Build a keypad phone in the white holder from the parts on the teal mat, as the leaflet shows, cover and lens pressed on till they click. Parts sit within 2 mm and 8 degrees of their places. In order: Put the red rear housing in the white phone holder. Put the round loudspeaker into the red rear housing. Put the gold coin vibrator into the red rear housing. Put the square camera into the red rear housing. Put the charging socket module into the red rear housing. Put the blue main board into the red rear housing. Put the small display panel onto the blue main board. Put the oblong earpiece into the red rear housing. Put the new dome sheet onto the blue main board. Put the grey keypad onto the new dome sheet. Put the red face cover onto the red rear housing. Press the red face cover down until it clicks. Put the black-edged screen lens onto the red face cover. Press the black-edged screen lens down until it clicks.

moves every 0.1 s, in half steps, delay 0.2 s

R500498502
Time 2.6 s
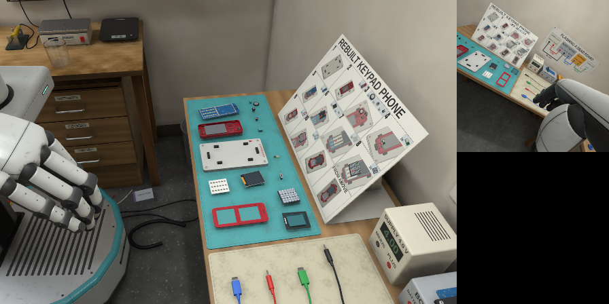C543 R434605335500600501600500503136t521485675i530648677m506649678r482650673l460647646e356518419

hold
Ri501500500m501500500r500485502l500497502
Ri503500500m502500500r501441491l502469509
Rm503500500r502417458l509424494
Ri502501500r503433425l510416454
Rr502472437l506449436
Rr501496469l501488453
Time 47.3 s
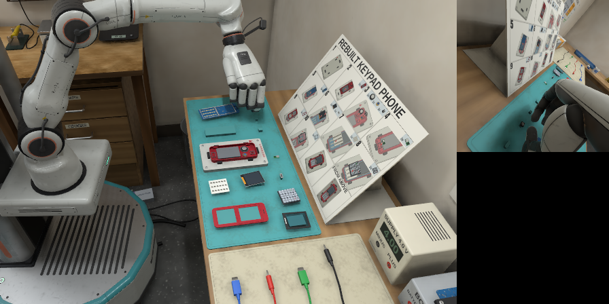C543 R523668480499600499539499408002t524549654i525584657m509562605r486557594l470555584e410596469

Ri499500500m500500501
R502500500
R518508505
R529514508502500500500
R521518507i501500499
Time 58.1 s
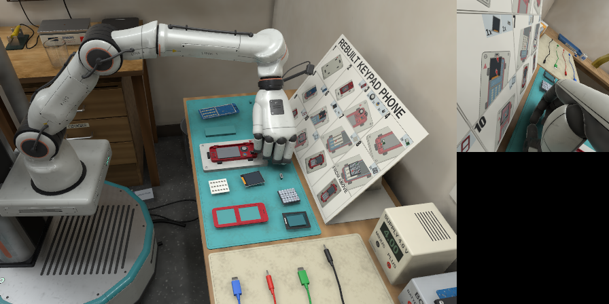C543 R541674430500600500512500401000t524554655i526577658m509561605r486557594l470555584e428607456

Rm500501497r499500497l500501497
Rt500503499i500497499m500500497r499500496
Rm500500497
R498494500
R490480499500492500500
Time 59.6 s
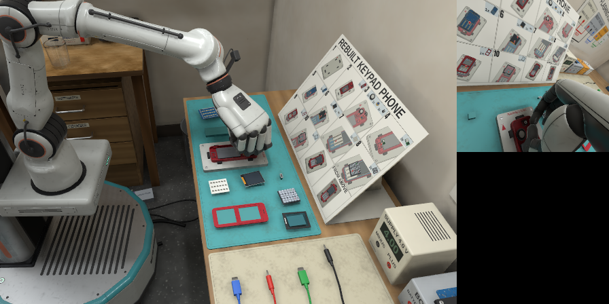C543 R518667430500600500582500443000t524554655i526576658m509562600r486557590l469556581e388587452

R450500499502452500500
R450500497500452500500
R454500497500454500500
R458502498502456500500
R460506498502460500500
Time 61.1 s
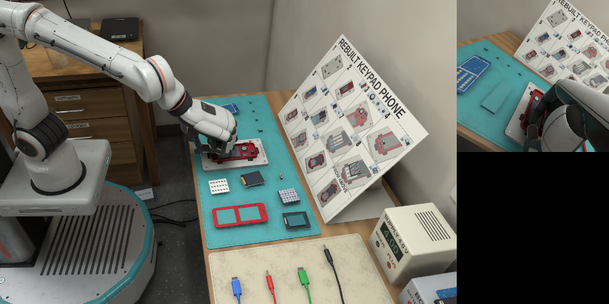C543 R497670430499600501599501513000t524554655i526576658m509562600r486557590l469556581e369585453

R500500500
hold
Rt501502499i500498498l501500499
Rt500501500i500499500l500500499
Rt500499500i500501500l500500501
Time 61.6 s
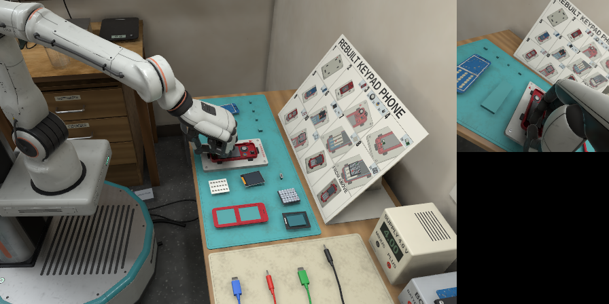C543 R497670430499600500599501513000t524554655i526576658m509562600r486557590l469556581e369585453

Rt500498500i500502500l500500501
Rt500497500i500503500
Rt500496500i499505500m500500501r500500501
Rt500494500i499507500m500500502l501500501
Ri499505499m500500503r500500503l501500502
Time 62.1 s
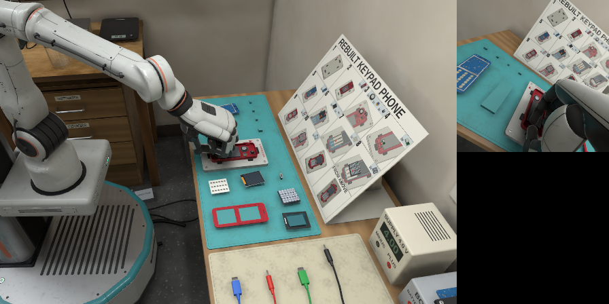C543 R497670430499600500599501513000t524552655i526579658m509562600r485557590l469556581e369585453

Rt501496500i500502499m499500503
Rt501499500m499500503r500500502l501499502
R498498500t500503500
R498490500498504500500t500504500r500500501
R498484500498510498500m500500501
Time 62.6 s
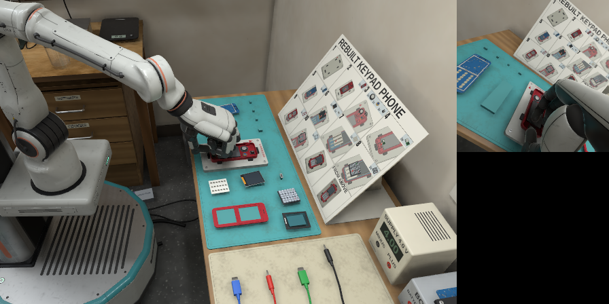C543 R497670430499600500599501513006t524546655i526584657m509562604r486557593l470556584e369585453

R498488498499522496500
R498496498497532495500
R498500498495538495500
R498498498495538495500
R499498496495536493500
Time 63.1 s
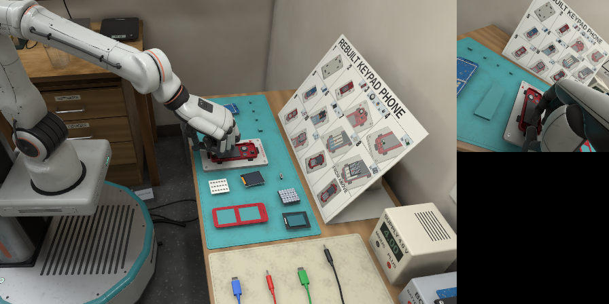C543 R497668429502600498600498494002t524550655i526584657m509562605r486557594l470555584e364585454

R499498496495536493500
R498500498493538495500
R498500498493538495500
R501500496495538495500
R501500496495536495500
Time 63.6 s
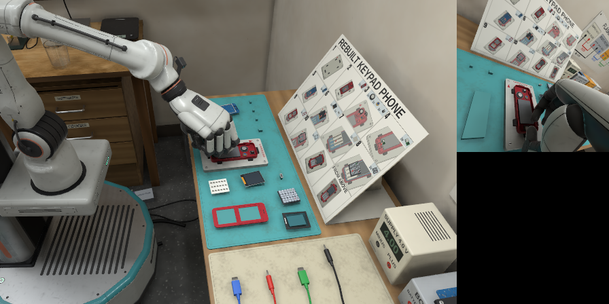C543 R496668428505600492591492460002t524550655i526584657m509562605r486557594l470555584e360586454

R501500496493536495500
R499500496493538495500
R501500496495538495500
R501500496495538495500
R501500496495538495500
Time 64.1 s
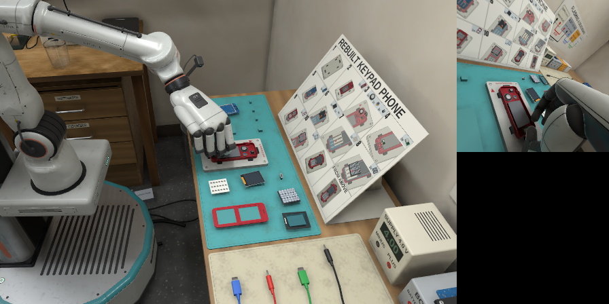C543 R496668426507599486571485431002t524550655i526584657m509562605r486557594l470555584e363585452

R500500498495538495500
R501502496494538497500
R501502496494536497500
R501502496496538497500
R501502496496536497500
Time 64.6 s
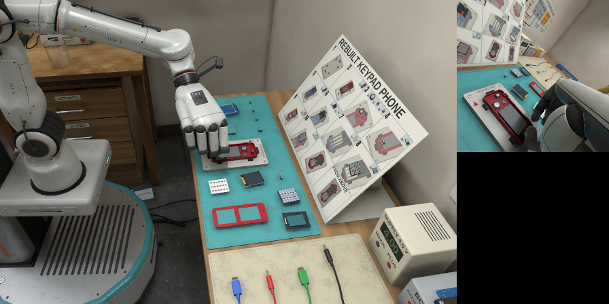C543 R497668425507598479545479413002t524550655i526584657m509562605r486557594l470555584e373585453

R501508496496530497500
R498512498496522497500
R499510496
R499508496
R501508496
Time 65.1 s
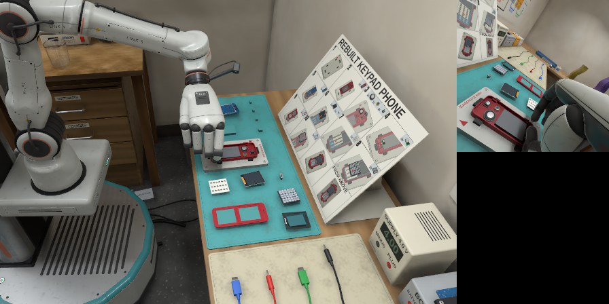C543 R497669424504597474516474405001t524550654i526584657m509562605r486557594l470555584e385586455

R500508500
R500508502
R498508502t501499501
R496508499
R494506497t502497502
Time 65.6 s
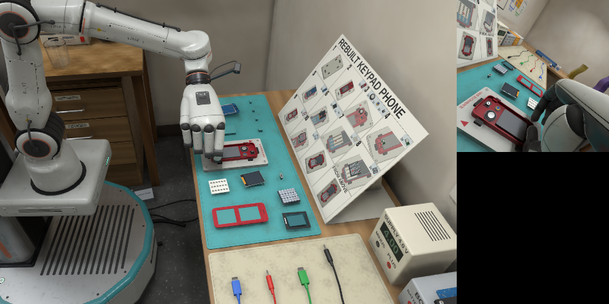C543 R497669425504597475516475405000t523552654i526584657m509562605r486557594l470555584e385587455

R496500497
R498494498t501496502
R500492498
Rt500499500
Rt499501499
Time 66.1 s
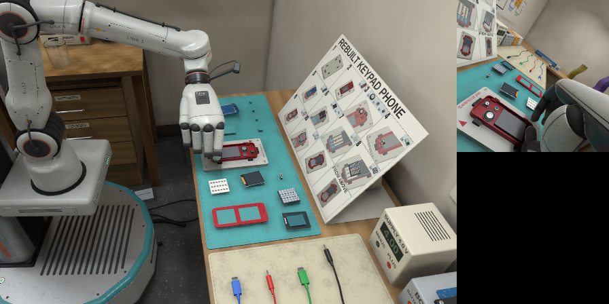C543 R496668424503597475516474405003t525549656i526584657m509562605r486557594l470555584e385587455

hold
R498498498t499498499i499502500
R500490488504502501500t500492500i499508500
R500482474512502502500t499486502i498513500
R502480448522500503500
R503486428530500504500t499494500
R503490428530500504500t500499498
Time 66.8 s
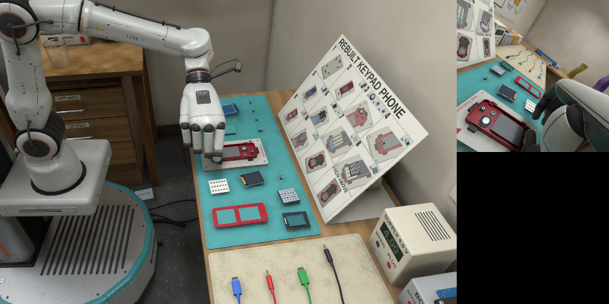C543 R497666422502598478516478404015t524541655i525592657m509562606r486557594l470555584e385586454

R500492443524500504500
R498494471512500500500
R499496490
hold
hold
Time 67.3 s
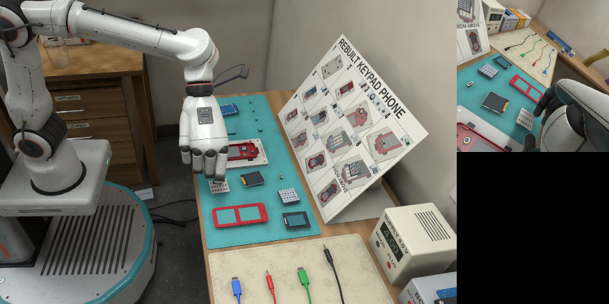C543 R497664408499600501516501401023t523535654i524598657m509562606r486557594l470555584e385586451

hold
hold
R498500502
hold
hold
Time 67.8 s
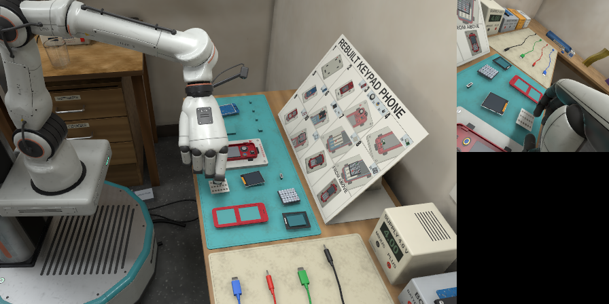C543 R497664408499600500516500401023t524535654i524598657m509562606r486557594l470555584e385586451

hold
R500500526500498500500
R500500555500496500500
R500500583500494500500
R501502599500492500500
R502502607500492502500
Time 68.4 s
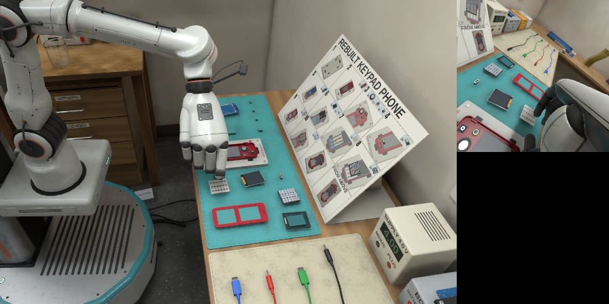C543 R497664414499600500517500402023t524535654i524598657m509562606r486557594l470555584e384586452

R504500612500492502500
R503502614502492500500
R503502614502492500500
R504502610504492501500
R504502612504490501500
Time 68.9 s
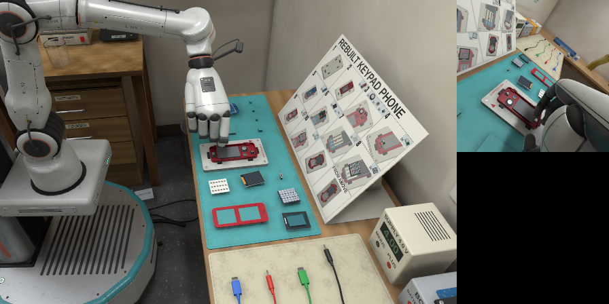C543 R498665443499600498524498403023t524535654i524598657m509562606r486557594l470555584e384586455

R504504610502492500500
R503506604502492502500
R502518579
R501528549504496501500
R500522524
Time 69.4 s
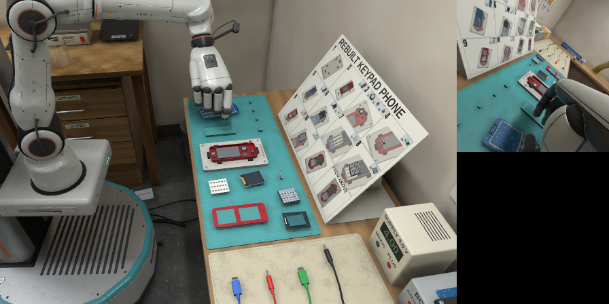C543 R499666473499600497531497405023t524535654i524598657m509562606r486557594l470555584e391588462

R499506506
hold
hold
hold
hold
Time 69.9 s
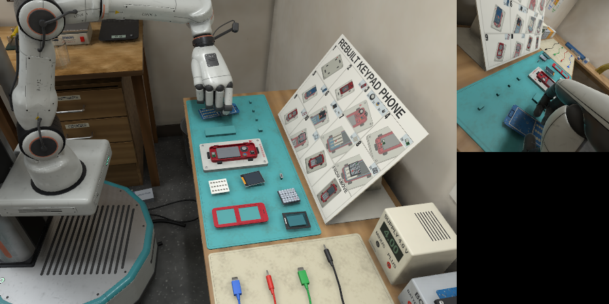C543 R500670480499600498533499406023t524535654i524598657m509562606r486557594l470555584e393589464

hold
R500498498
hold
R498498498
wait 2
R500504498
R500508498
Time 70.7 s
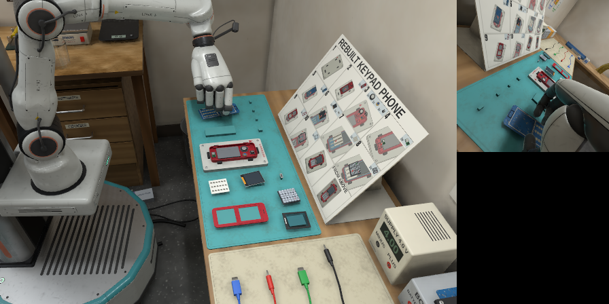C543 R500670480499600499533499406023t524535654i524598657m509562606r486557594l470555584e393589464

R500510498
R500508498500500498500
hold
R498500498
Ri500501500
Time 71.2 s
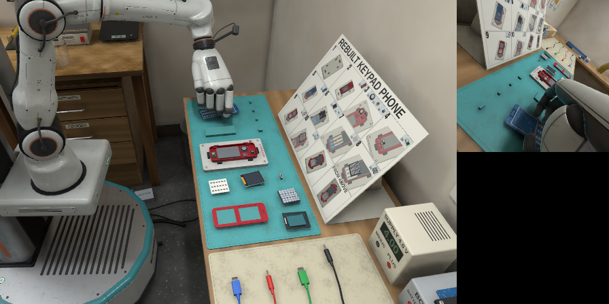C543 R500672479500600499533499406023t524535654i524598656m509562606r486557594l470555584e393589464

hold
hold
hold
R500500500
R500500500
hold
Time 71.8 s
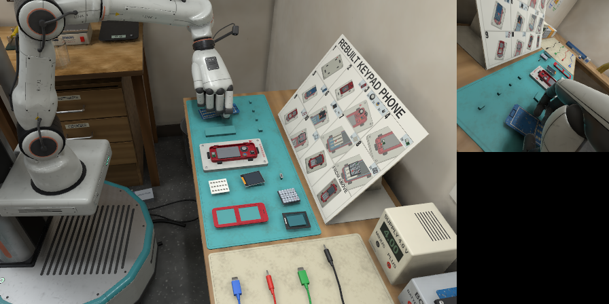C543 R500672479500600499533499406024t524535654i524599656m509562606r486557594l470555584e393589464

Ri500499500
hold
Rt501503501
Rt501505500
hold
Rt500501499i500497499m500500499r500500499
Rt500502499i501496499m500500495r500500496l500501497
Rl501500496
R498500498m500500495r500500496l501501496
Rm500500496r500500496l501501496
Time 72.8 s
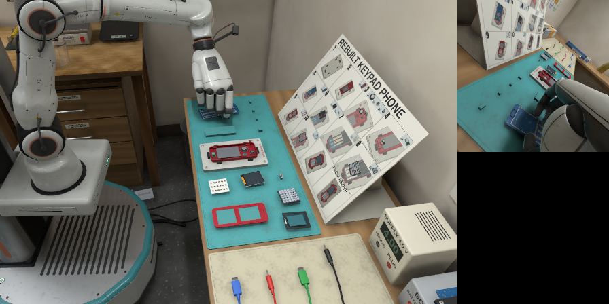C543 R500672479500600499533499406023t524536655i524599657m509562604r486557592l470556583e393589464

Rm500500496r500501496
R498498498i500497499m500500496r500501497l500501497
R502482488
R504466472500504500500i500497499m500501498r500502498
R512468435500508500500t500502500i500498500
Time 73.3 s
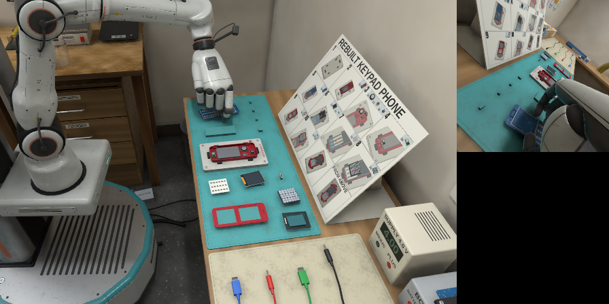C543 R500672479499600499533499406021t524537654i524597656m509562595r486558585l470557577e393589464

R521482400500510500500
R526492380502512500500t500502501i500497501m500499511r500498510l501498508
R527498375500514500500t500503501i500496501
R527500373498514500500t500503500i500496500
R517500410498510500500t500503500i500495500
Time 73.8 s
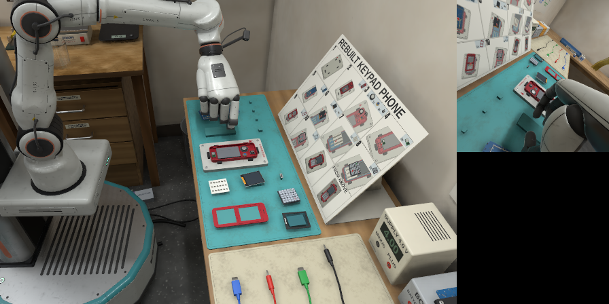C543 R505667457499600500525500403016t524540655i524593656m509562601r486557590l470556581e393589460

R506500460t500503500i500495500
Ri500495500
Rt500503500i501494500
R498498498502500500500t500503500i501494500
R496496499t500497499i499506499
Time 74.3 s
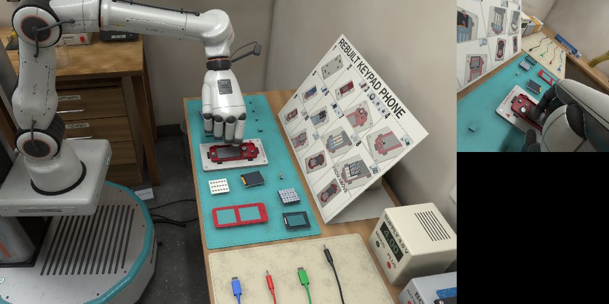C543 R508667441498600500519500402009t524544655i525588657m509562605r486557594l470556584e396589457

R489484506500500500500t499490500i498513499
R479472517t499489501i498513500
R463470529t500493500i499507500
R452476537
R454480536
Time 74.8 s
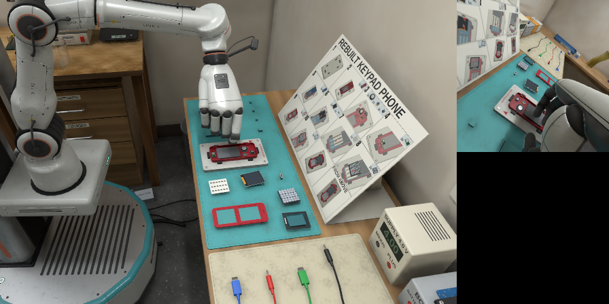C543 R505663444499600500519500402022t523536655i524597657m509562605r486557594l470556584e394589457

R463484529500500500500
R480492515
hold
hold
hold
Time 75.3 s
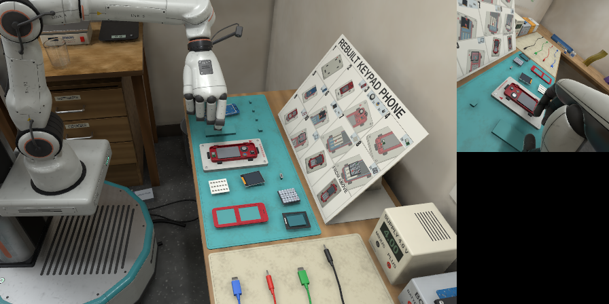C543 R497659451500600500519500402024t524535655i524598656m509562605r486557594l470556584e385587457

R504508531500494500500
R508516566500490500500
R512524597500484500500
R514530609500482500500
R512538595500484500500
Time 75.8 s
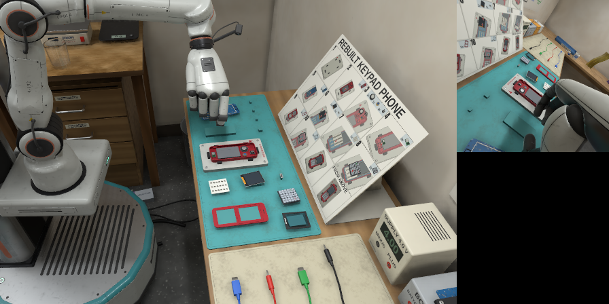C543 R498662460499600499524500403024t524535655i524598656m509562605r486557594l470556584e387587458

R506540566500488498500
R503524533
R499508510
hold
hold
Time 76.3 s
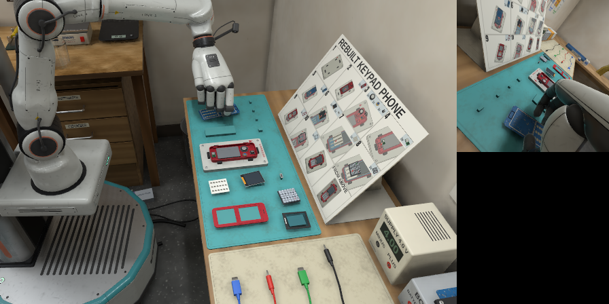C543 R500670479499600498534498406024t524535655i524598656m509562605r486557594l470556584e393589464

R498502498502500500500
R500508498
R501510496502498500500
R499508496
R498504498
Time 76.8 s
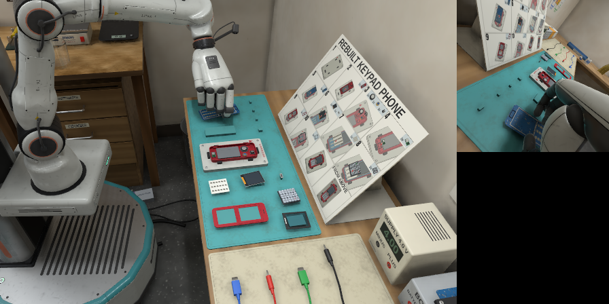C543 R500671479499600499534499406024t524535655i524598656m509562605r486557594l470556584e393589464

hold
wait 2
R496500499498500500500
Ri500499500
hold
hold
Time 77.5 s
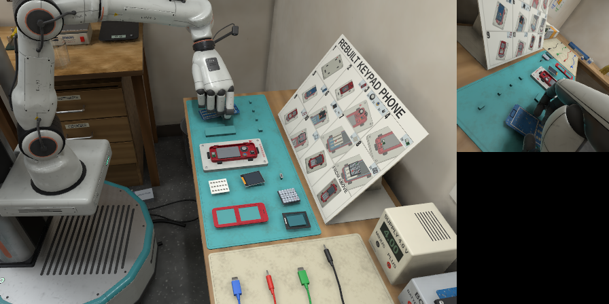C543 R500672479499600499535500406024t524535654i524599656m509562605r486557594l470556584e392589464

Rt499500501
Rt500503501
Rt500505501
Rt501505500
Rt500501499i500497499r500500499
Rt500502498i501495498m500500496r500500496l500501497
Rt500502499
Rm500500495r500500496l501500496
Ri500496499m500500495r500500496l501501497
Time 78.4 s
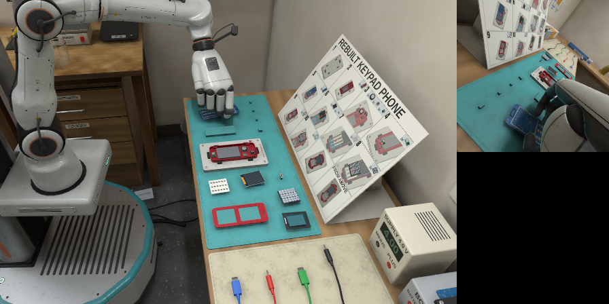C543 R500672479499600499535499406023t524537655i523599657m509562605r486557593l470556584e392589464

Rr500500496l500501497
R500496498m500500496r499501496l500501497
R502482488500502500500
R504466472500504500500
R511466437500508500500m500501499r500502498l500500499
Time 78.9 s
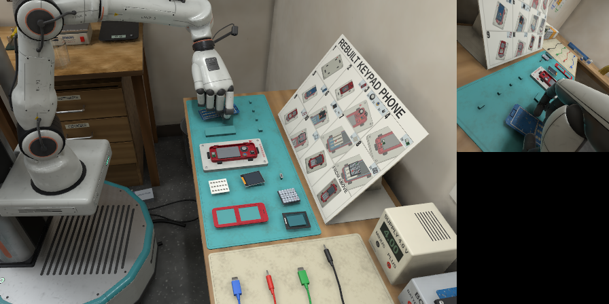C543 R500672479499600499535499406023t524536655i524598657m509562596r486557586l470557578e392589464

R518478404500512500500
R523492384500514500500
R524496376500514498500
R527500375498516498500
R523500384498514500500
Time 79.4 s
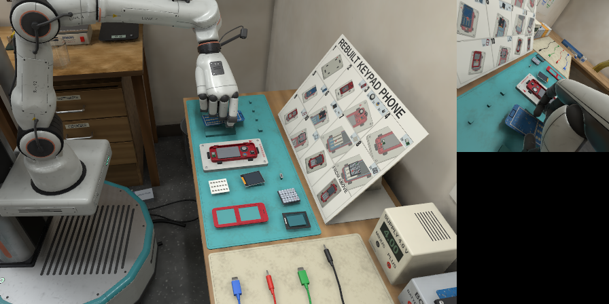C543 R504667460499600499527500404024t524536655i524598657m509563594r486559583l469558576e393588460

R520506404498512500500
R514510433498508498500
R507506469496504497500
R499500492
hold
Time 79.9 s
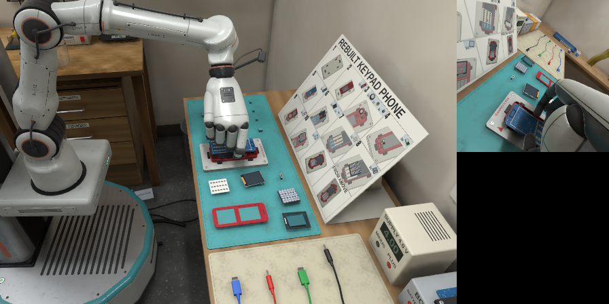C543 R510668432498600501516501401024t524536655i524598657m509563594r486559583l469558576e398590455

hold
hold
hold
hold
R500498502
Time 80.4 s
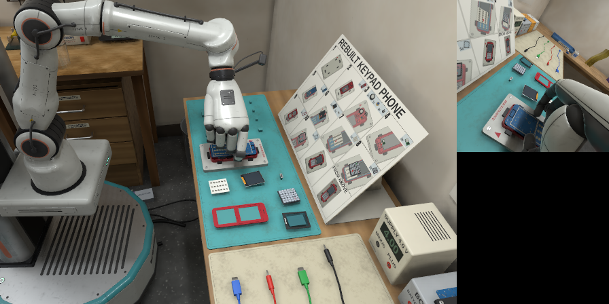C543 R510668431499600499515499401024t524536655i524598657m509563594r486559583l469558576e398590455

hold
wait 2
R499502496500498500500
R499502494500496500500
hold
R496498499
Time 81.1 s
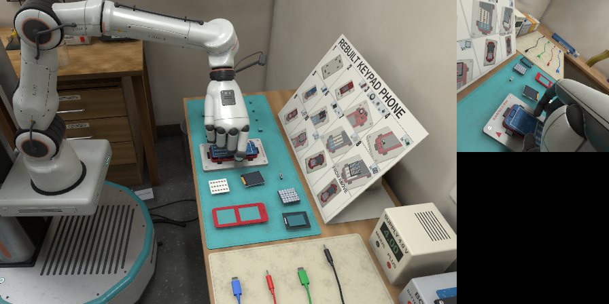C543 R510669431499600499516499401024t524536655i524598657m509563594r486559583l469558576e398590455

hold
hold
R500502500
R500506500
hold
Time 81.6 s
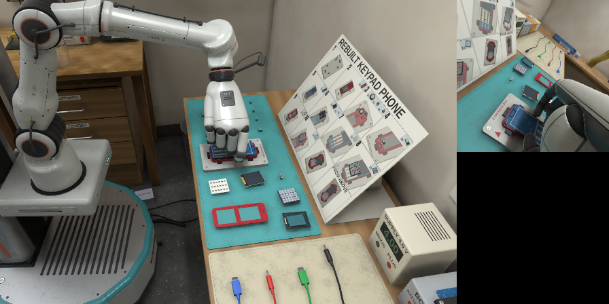C543 R510669431499600499517499401024t524536655i524598657m509563594r486559583l469558576e397590455

hold
Rt500502500i500499500
Ri500499500
Ri500499500
Rt500501500i500498500
Rt500499500i500499500m500499502r500500502l501500501
Rt500496500i500502500m500499506r500499503l501498504
Rt499494500i499505500m500500509r500496506l501497505
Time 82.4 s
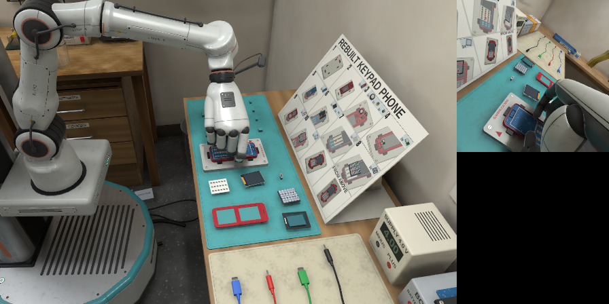C543 R510670431499600499517499401017t524540654i524594656m509563594r486559583l469558576e398590455

Rm500500508r500496506l501497505
Rm500500505r500498504l500500503
Ri499502501r500500503l500500502
Ri500502501r500501502l500501502
Rr500501502
